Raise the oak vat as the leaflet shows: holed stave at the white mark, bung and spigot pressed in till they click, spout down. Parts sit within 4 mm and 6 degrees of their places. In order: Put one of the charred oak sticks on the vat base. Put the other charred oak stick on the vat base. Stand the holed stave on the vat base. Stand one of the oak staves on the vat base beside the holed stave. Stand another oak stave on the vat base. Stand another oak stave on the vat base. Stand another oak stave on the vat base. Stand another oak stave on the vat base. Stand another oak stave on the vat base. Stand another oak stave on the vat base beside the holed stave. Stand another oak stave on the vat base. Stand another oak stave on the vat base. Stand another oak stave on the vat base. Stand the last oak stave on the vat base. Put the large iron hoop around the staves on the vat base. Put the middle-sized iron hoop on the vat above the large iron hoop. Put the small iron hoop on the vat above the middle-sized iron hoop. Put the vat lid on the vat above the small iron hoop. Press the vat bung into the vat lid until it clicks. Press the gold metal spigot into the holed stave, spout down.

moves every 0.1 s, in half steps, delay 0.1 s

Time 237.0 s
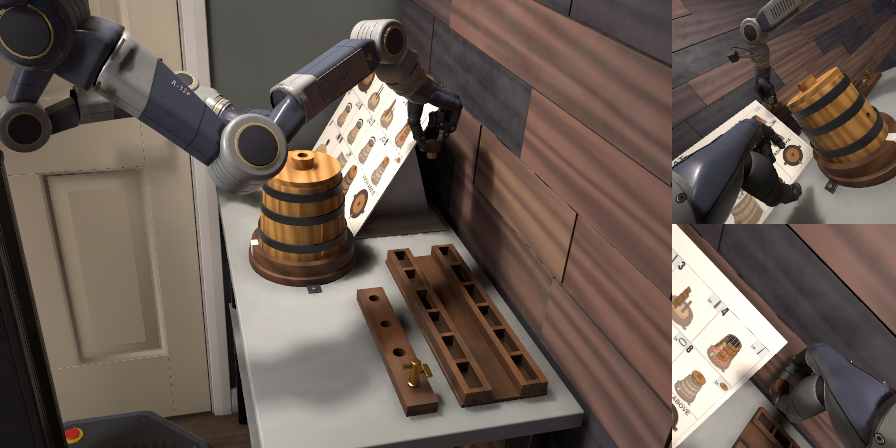C530 R544620540508600504588491547009t515531623i515566625m506544564r490541557l478541552e472597466 L473646564553582478424557530037t515489625i515417625m506457574r490460566l478461560e359622550

R412466483r499501499l500500499
R401486481
R396498479
R396502479
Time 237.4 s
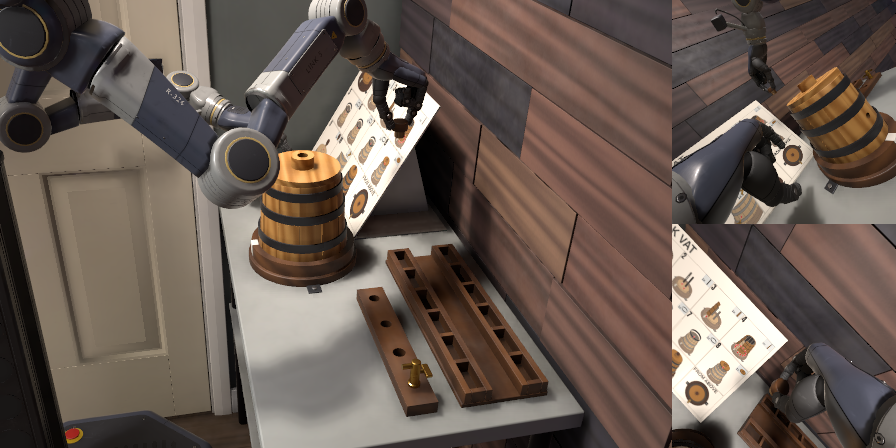C530 R526611536508600505588490547009t515531623i515566625m506545563r490542556l478542551e468602461 L473646564553582478424557530037t515489625i515417625m506457574r490460566l478461560e359622550

R394506480e464534481
R396506479
R403504480
R411504484
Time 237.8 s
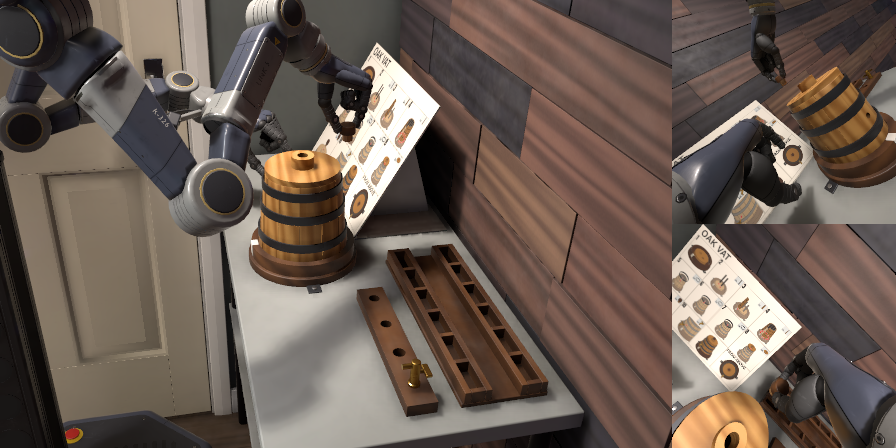C530 R504612532509600505588490547009t515531623i515566625m506545563r490543556l478542551e459610456 L473646564553582478424557530037t515489625i515417625m506457574r490460566l478461560e359622550

R432506488
R454508494
R475510498
R488512498
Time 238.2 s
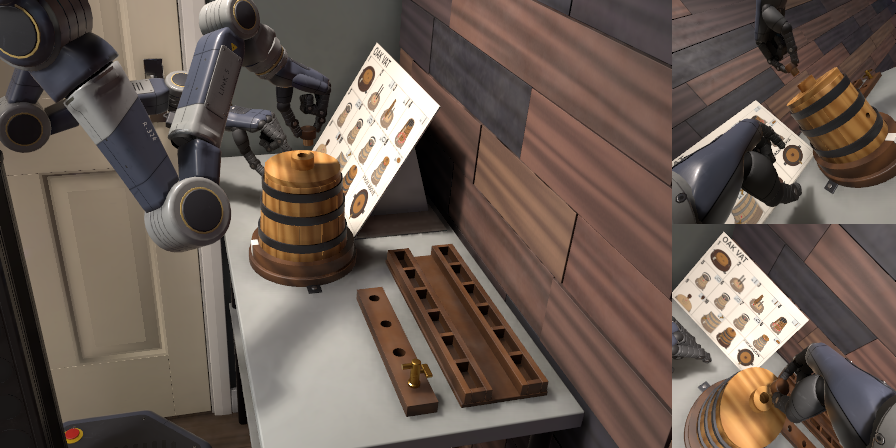C530 R489613529508600505588490547009t515531623i515566625m506545563r490543556l478542551e452616455 L473646564553582479424557530037t515489625i515417625m506457574r490460566l478461560e359622550

R496510500
R497506499
hold
hold
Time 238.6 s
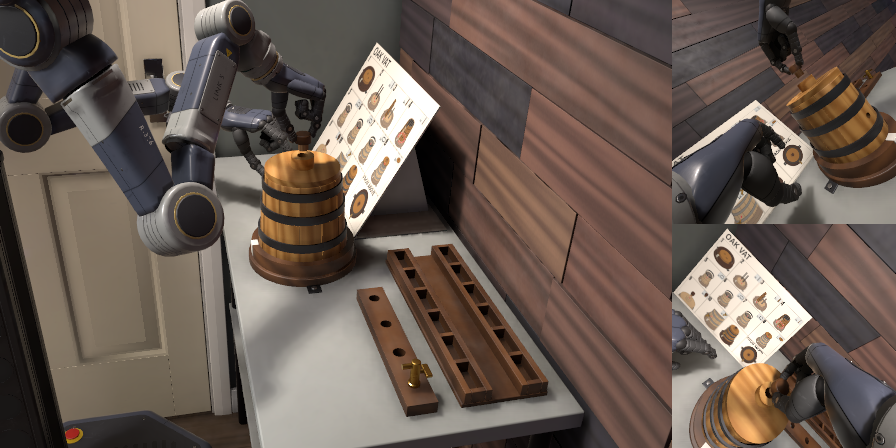C530 R488615528508600504588491547009t515531623i515566625m506545563r490543556l478542551e450617455 L473646564553582479424557530037t515489625i515417625m506457574r490460566l478461560e359622550

hold
R498504501496500500500
R498510501494500500500
R500512500494500500500e506496498
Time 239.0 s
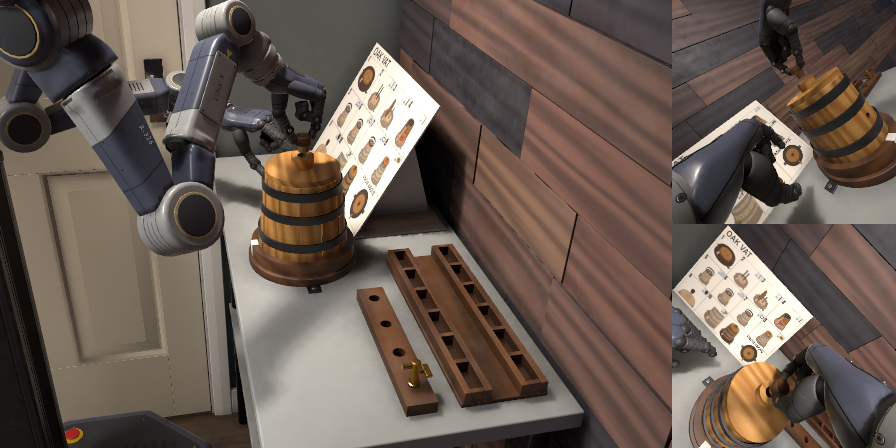C530 R488616528508600502588492547009t515531623i515566625m506545563r490543556l478542551e450617455 L473646564553582479424557530037t515489625i515417625m506457574r490460566l478461560e359622550

R500510500e502498495
R498510501
R497508499
R497508499
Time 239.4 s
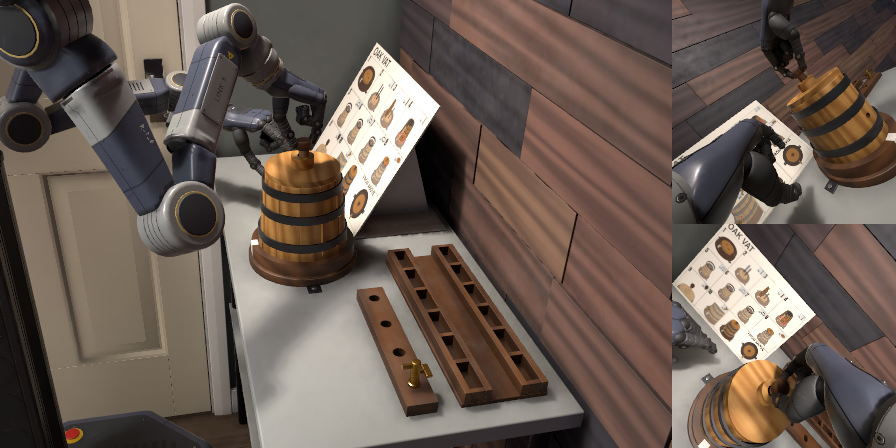C530 R488618528508600501588493547009t515531623i515566625m506545563r490543556l478542551e451617455 L473646564553582479424557530037t515489625i515417625m506457574r490460566l478461560e359622550

hold
hold
R499500498
R497494499
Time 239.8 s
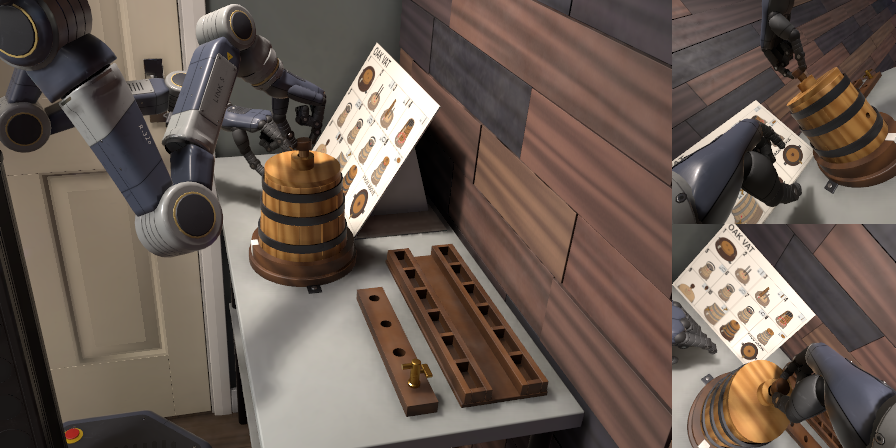C530 R488618528508600501588493547009t515531623i515566625m506545563r490543556l478542551e450617455 L473646564553582479424557530037t515489625i515417625m506457574r490460566l478461560e359622550

R498490501
R497486499
R497488499
hold
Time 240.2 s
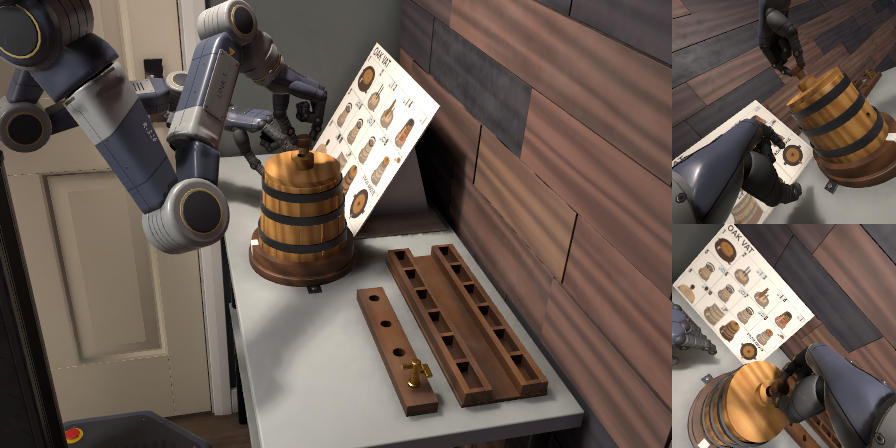C530 R488616528507600500588493547009t515531623i515566625m506545563r490543556l478542551e452616455 L473646564553582479424557530037t515489625i515417625m506457574r490460566l478461560e359622550

R497498499
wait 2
R497502499
R499506498
R499510498t505541478
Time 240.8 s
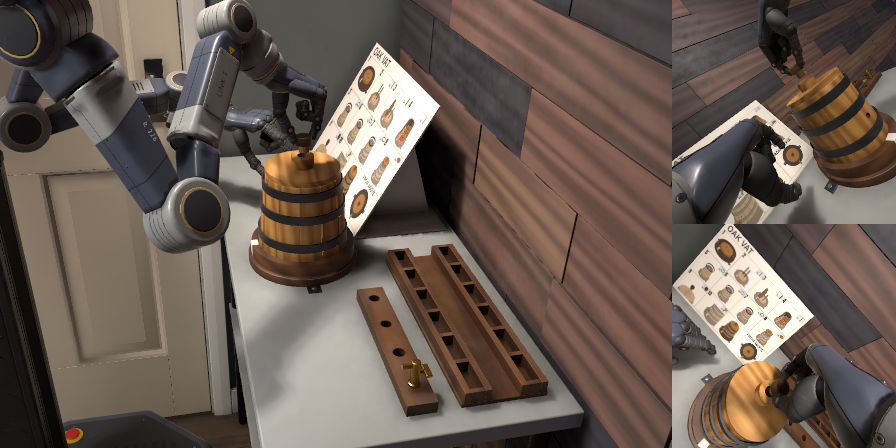C530 R488616528507600500588493547009t515531623i515566625m506545563r490543556l478542551e452616455 L473646564553582479424557530037t515489625i515417625m506457574r490460566l478461560e359622550

R499512498
R497510499
R498508501498500501500
R498508501
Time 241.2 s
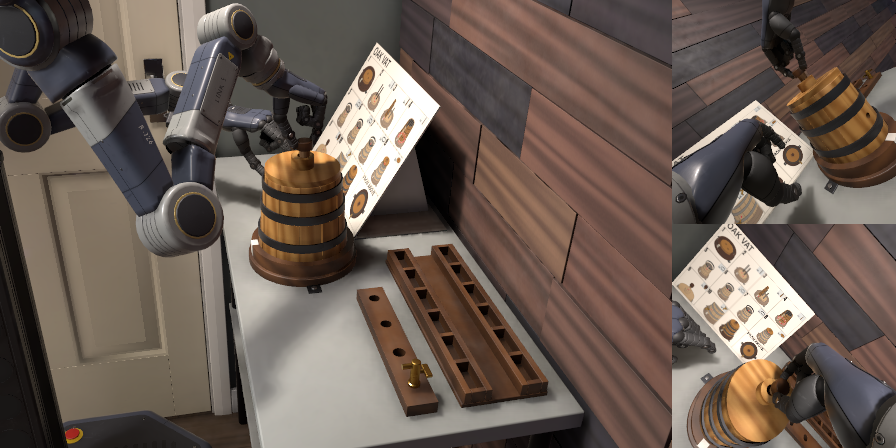C530 R488618528508600501588493547009t515531623i515566625m506545563r490543556l478542551e450617455 L473646564553582479424557530037t515489625i515417625m506457574r490460566l478461560e359622550

hold
hold
R497500499
R497494499
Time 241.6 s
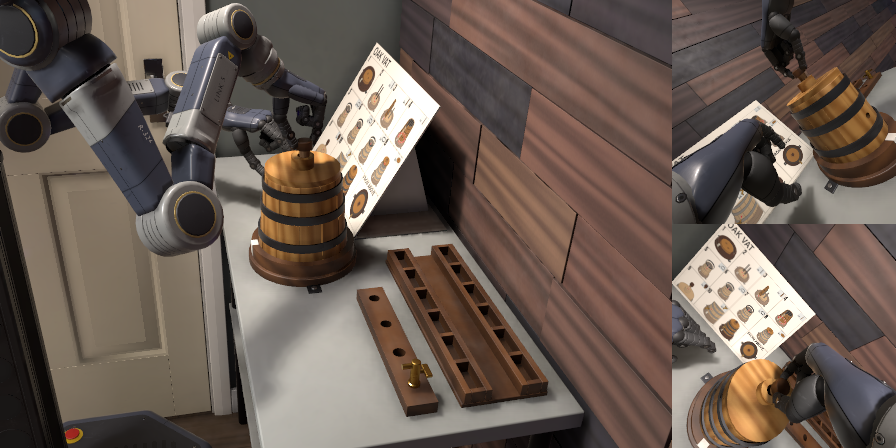C530 R488618528508600500588493547009t515531623i515566624m506545563r490543556l478542551e450617455 L473646564553582479424557530037t515489625i515417625m506457574r490460566l478461560e359622550

R498490501
R498488501
R497490499
R497492499
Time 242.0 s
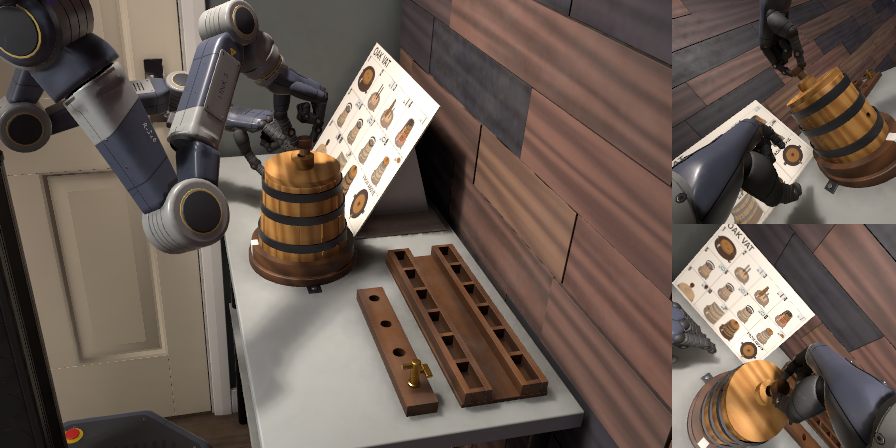C530 R488616528507600499588494547009t515531623i515566625m506545563r490543556l478542551e452616456 L473646564553582479424557530037t515489625i515417625m506457574r490460566l478461560e359622550

hold
hold
hold
R497504499504500498500
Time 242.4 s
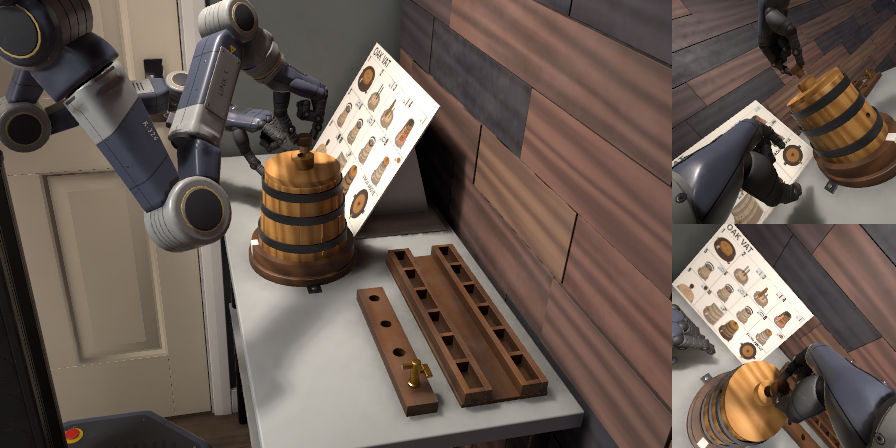C530 R488616528507600500588494547009t515531623i515566625m506545563r490543556l478542551e453615456 L473646564553582479424557530037t515489625i515417625m506457574r490460566l478461560e359622550

R497506499506500500500
R497508499504500500500
R497510499
R500510500
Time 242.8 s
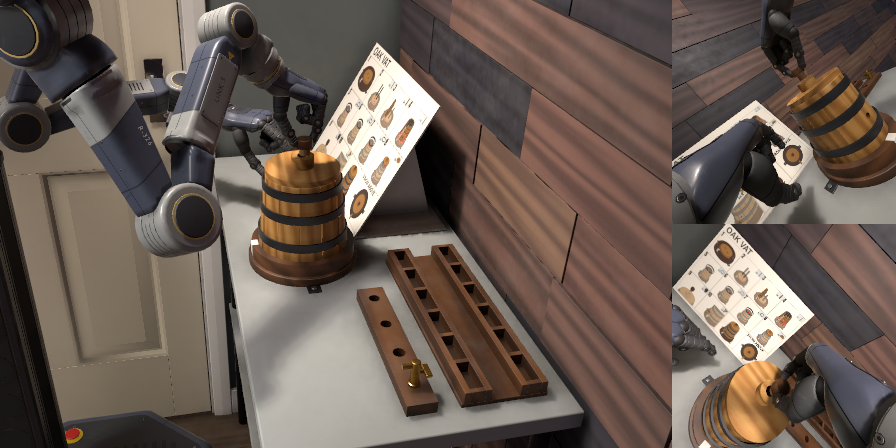C530 R488617528507600503588493547009t515531623i515566625m506545563r490543556l478542551e450617455 L473646564553582479424557530037t515489625i515417625m506457574r490460566l478461560e359622550

R500508500
hold
hold
hold
R499500498
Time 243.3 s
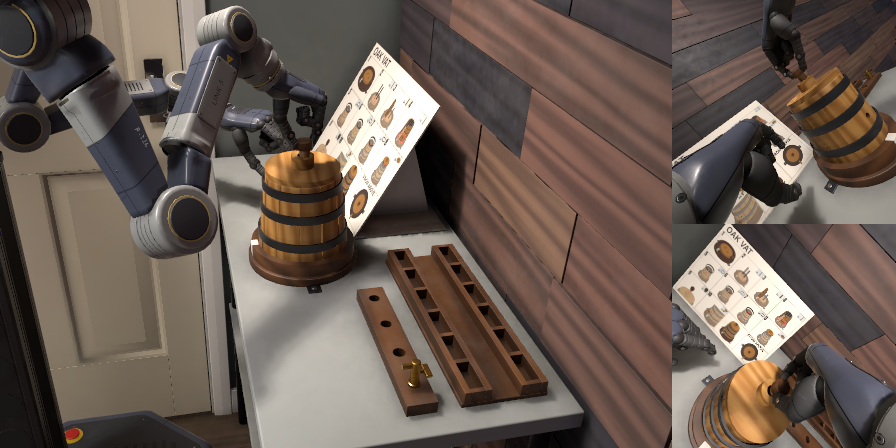C530 R488618528508600503588492547009t515531623i515566625m506545563r490543556l478542551e449618455 L473646564553582479424558530037t515489625i515417625m506457574r490460566l478461560e359622550

R497494499
R498488501
R497486499
R497490499e512492497
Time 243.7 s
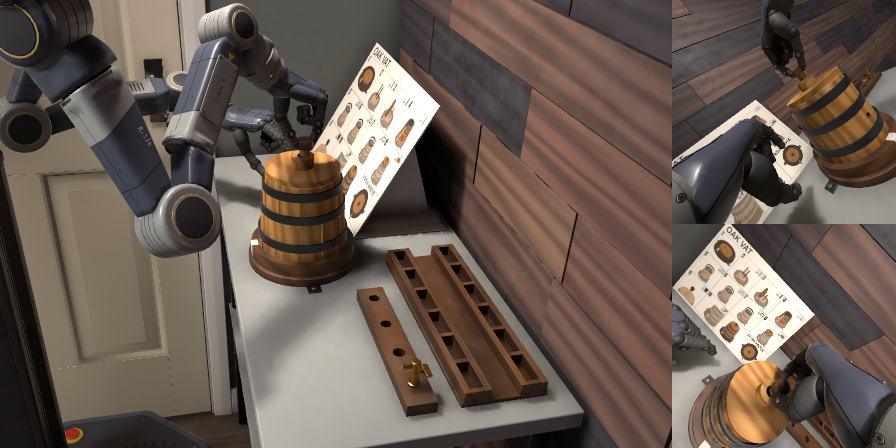C530 R488617528507600503588493547009t515531623i515566625m506545563r490543556l478542551e450617455 L473646564553582479424557530037t515489625i515417625m506457574r490460566l478461560e359622550

R496494500
hold
R498498501
hold
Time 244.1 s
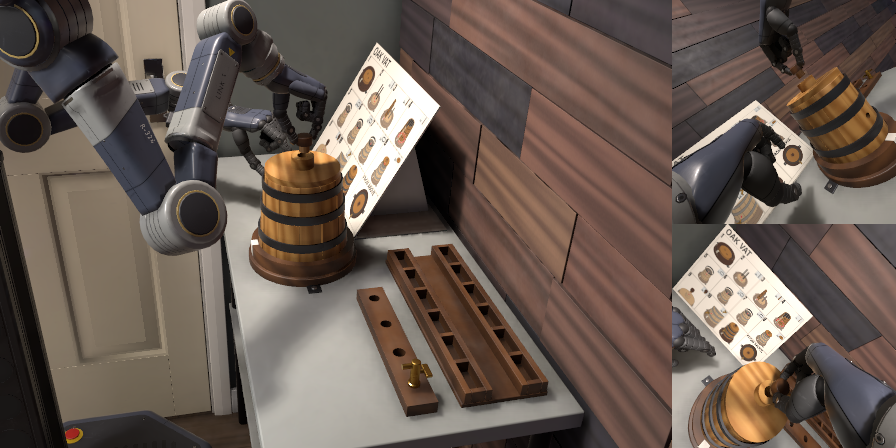C530 R488616528507600503588493547009t515531623i515566625m506545563r490543556l478542551e451616455 L473646564553582479424557530037t515489625i515417625m506457574r490460566l478461560e359622550

hold
R496502502501500502500
R495506504503500503500
R495510504
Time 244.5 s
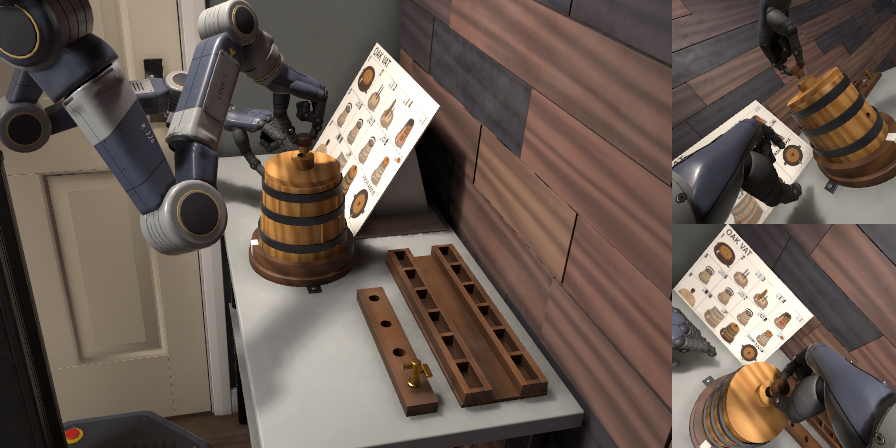C530 R488616528506600503588493547009t515531623i515566625m506545563r490543556l478542551e451616455 L473646564553582479424557530037t515489625i515417625m506457574r490460566l478461560e359622550

R496512502
R497512499
R497510499
hold
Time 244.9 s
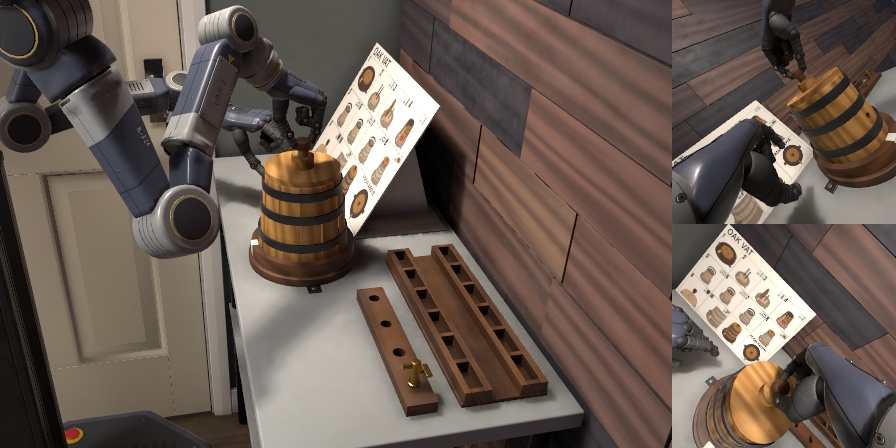C530 R488618529506600504588493547009t515531623i515566625m506545563r490543556l478542551e449618455 L473646564553582479424557530037t515489625i515417625m506457574r490460566l478461560e359622550

hold
hold
R500506500
R500512500
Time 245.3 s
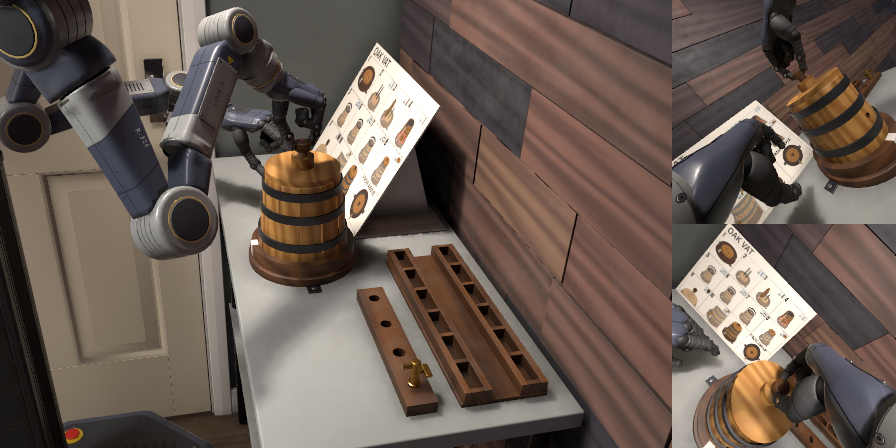C530 R488619529506600504588493547009t514531623i515566625m506545563r490543556l478542551e448618454 L473646564553582479424557530037t515489625i515417625m506457574r490460566l478461560e359622550

R500516500
R500520500
R500520500
R500524500499500503500
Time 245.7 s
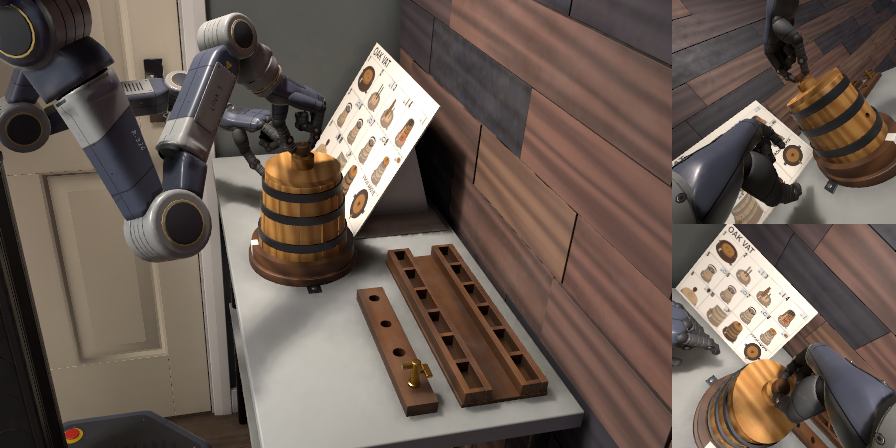C530 R487620529506600505588492547009t514531623i515566624m506545563r490543556l478542551e446619454 L473646564553582479424558530037t515489625i515417625m506457574r490460566l478461560e359622550

R502528499t507542477
R502530499
R503526497
R503522497
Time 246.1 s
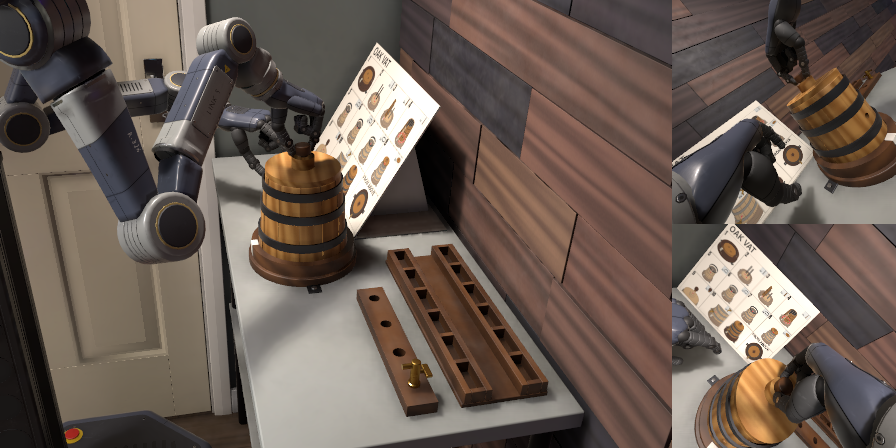C530 R487622529506600505588492547008t515533623i515567624m506545563r490543556l478542551e445620454 L472646564553582479424558530037t515489625i515417625m506457574r490460566l478461560e359622550

R504516498
R506510498
R506504498
R503500497
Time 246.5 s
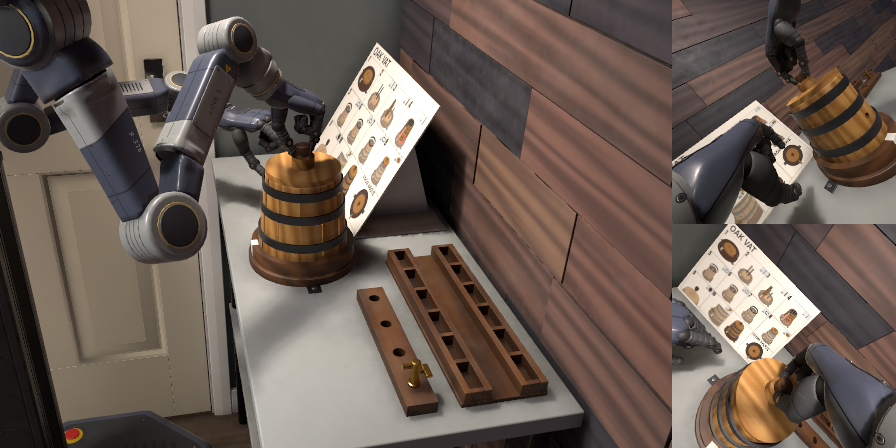C530 R487622529506600505588493547008t515533623i515567624m506545563r490543556l478542551e445620454 L473646564553582479424558530037t515489625i515417625m506457574r490460566l478461560e359623550

R501500497
R499498498
hold
hold
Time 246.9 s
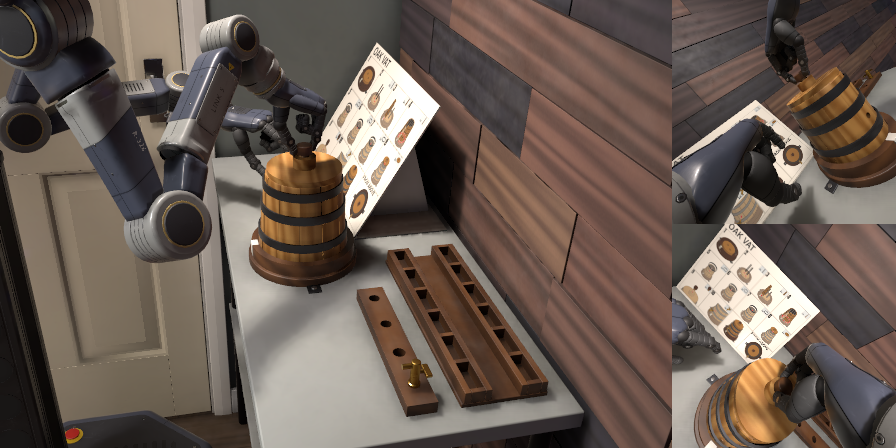C530 R488621529505600504588494547008t515533623i515567624m506545563r490543556l478542551e446619454 L473646564553582479424557530037t515489625i515417625m506457574r490460566l478461560e359623550

R498498496499500498500
R500496494497500497500
R500494494497500497500
R500494494498500496500
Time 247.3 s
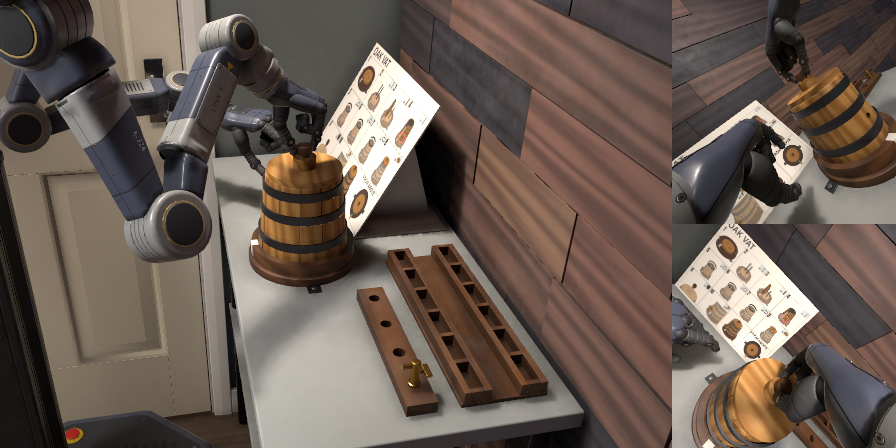C530 R488621528506600503588493547008t515533623i515567624m506545563r490543556l478542551e446619454 L473646564553582479424557530037t515489625i515417625m506457574r490460566l478461560e359622550

R500496496
hold
R498500501
R497504503501500502500
R495506504502500504500
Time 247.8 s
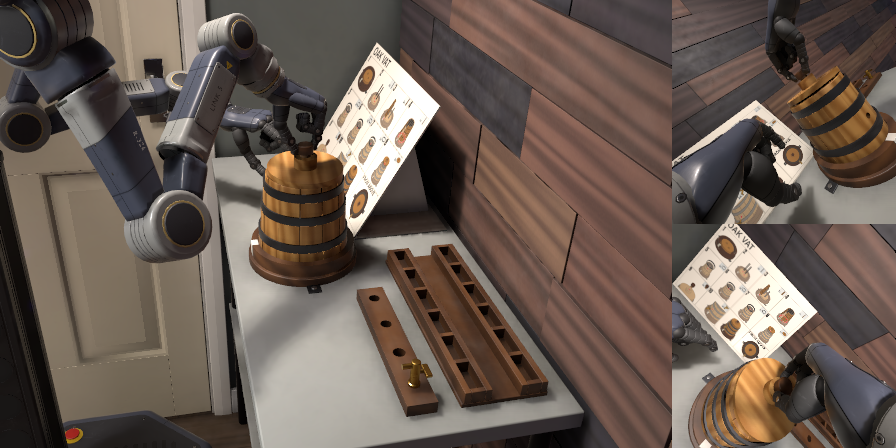C530 R488621528507600502588492547008t515533623i515567624m506545563r490543556l478542551e446619454 L473646564553582479424557530037t515489625i515417625m506457574r490460566l478461560e359622550

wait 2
Rt504531486i506465485
Rt501511497i502487497
Rt500499500i500501500
R496504502t500499500i499502500
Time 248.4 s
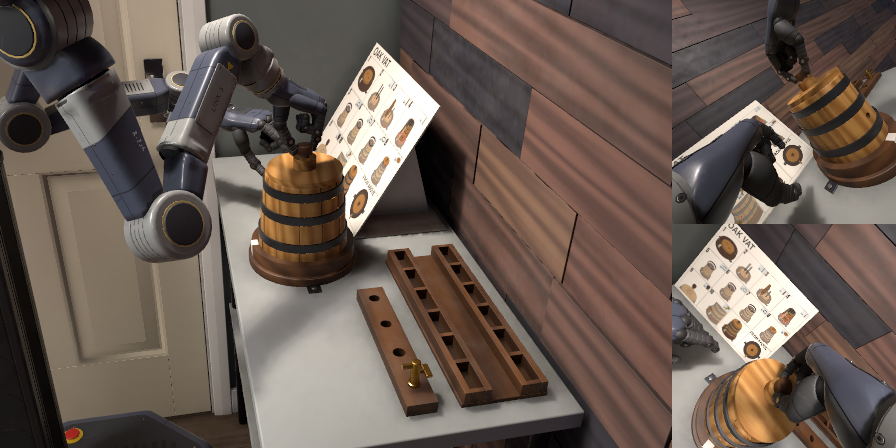C530 R488621528506600503588493547010t515532623i515567625m506545563r490543556l478542551e446619454 L473646564553582479424557530037t515489625i515417625m506457574r490460566l478461560e359622550

Rt500498500i500503500
Rt500498500i500502500
Ri500502500
R501496497i500499500
R503494497t500495500m500499505r500498503l500499501
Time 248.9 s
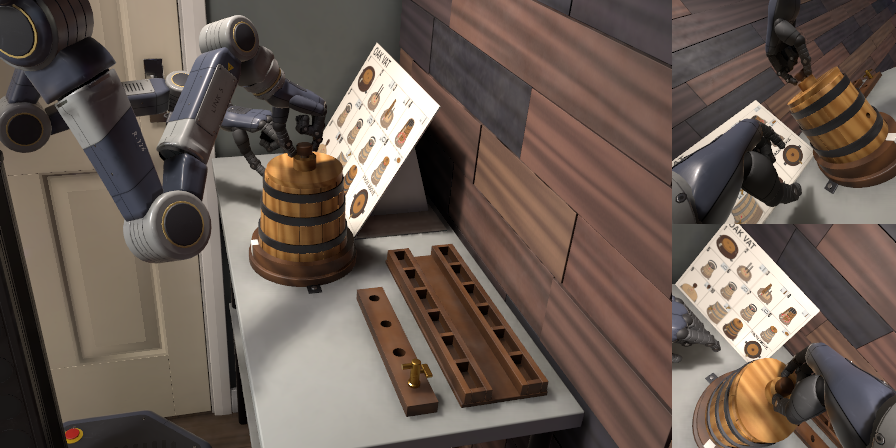C530 R488622528506600503588494547014t515529623i515571625m506545563r490543556l478542551e446620454 L473646564553582479424557530037t515489625i515417625m506457574r490460566l478461560e359622550

R503494497t500495501m500500506r500498506l501498505
R503496497m500500506
Rm500499505
R500498500t501499500i500501500m500499504r500500502l500500502
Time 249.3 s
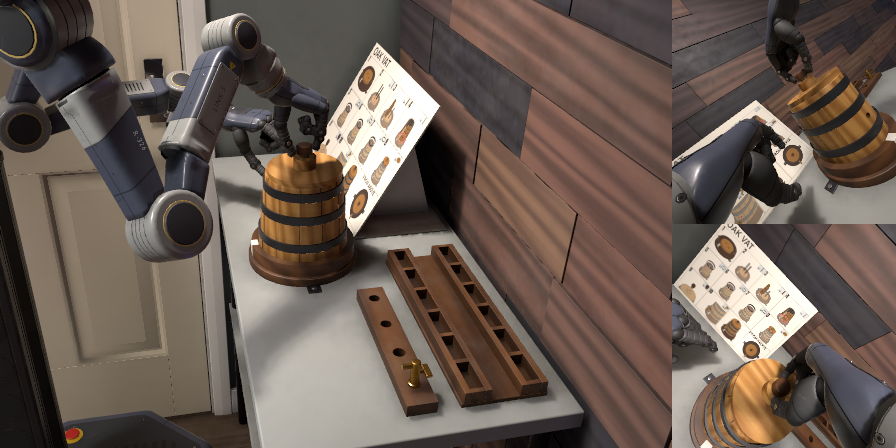C530 R489621528506600503588494547018t514524624i515570625m506544569r490540561l478540555e447619454 L473646564553582479424557530037t515489625i515417625m506457574r490460566l478461560e359622550

Rm500499503r500500502
Rm500500502l500500502
R497498499r500500502
Rm500501501r500500502l501500502
Rr500500502
R497498499
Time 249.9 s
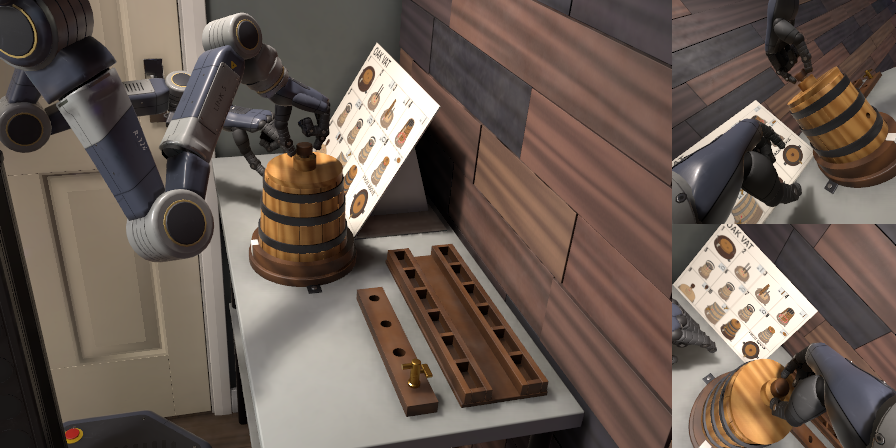C530 R489621528506600503588494547019t515523624i515571625m507543574r490541565l478539558e447619454 L473646564553582479424557530037t515489625i515417625m506457574r490460566l478461560e359622550

R497496499t500503500i500497500l500500501
hold
Rt500503500i500497500
Rt500503500i500496500
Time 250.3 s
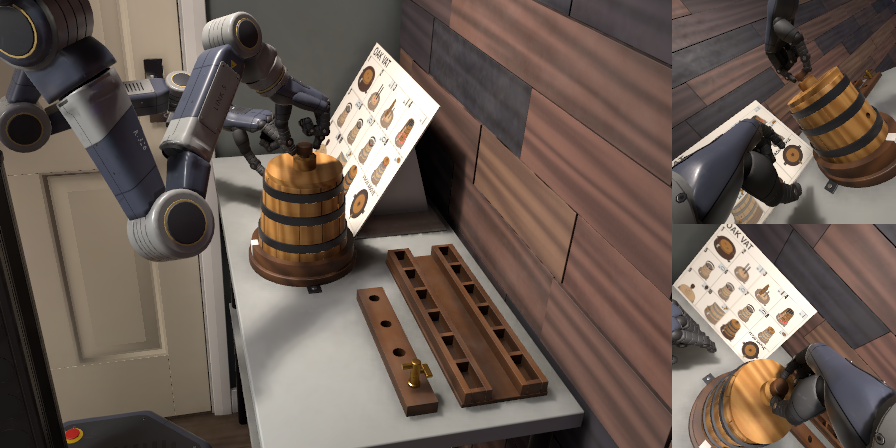C530 R489620528506600503588494547015t515526624i515569625m507544574r490541566l478539559e447619454 L473646564553582479424557530037t515489625i515417625m506457574r490460566l478461560e359622550

hold
Rt500498500i500496500
Rt500503499i500497499
Rt501512497i502489497m500500498r500500498l501500498
Rt502519495i503482494m500500497r500500497
Rt502520495i503481494m500500497l501500497
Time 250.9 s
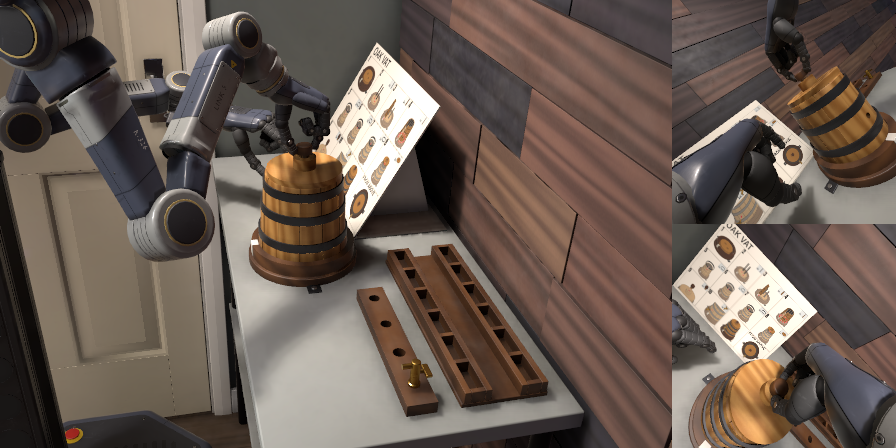C530 R489620528506600503588494547012t516527624i515565625m507544573r490541565l479539559e447619454 L473646564553582479424557530037t515489625i515417625m506457574r490460566l478461560e359622550

Rt501519494m500500497r500500497
Rt501519494m500500497r500500497l501500498
R496498502i502481493m500500497l500500498
R495498504m500500497r500500497l500500498
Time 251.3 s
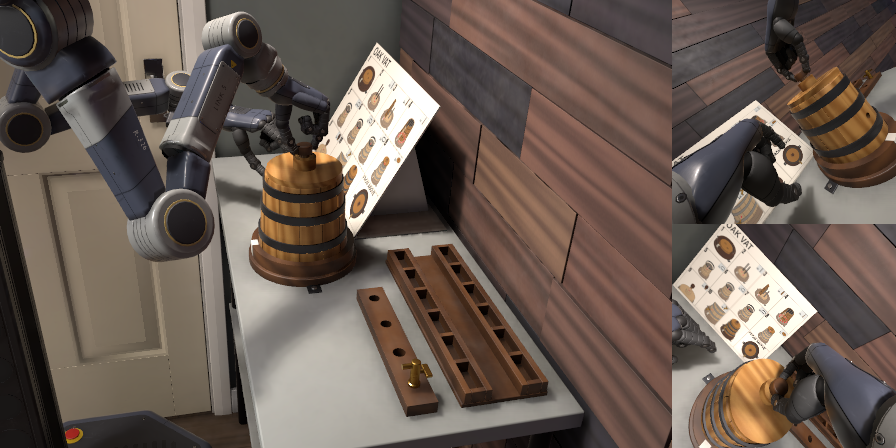C530 R489620528506600503588494547011t516529624i516565625m507544569r490540562l479539556e447619454 L473646564553582479424557530037t515489625i515417625m506457574r490460566l478461560e359622550

R495498504
R494498502m500500497r500501497l500501498
Rt501514496i502485496
R496498502t501505499i501495499m500500501r500500501l501500500
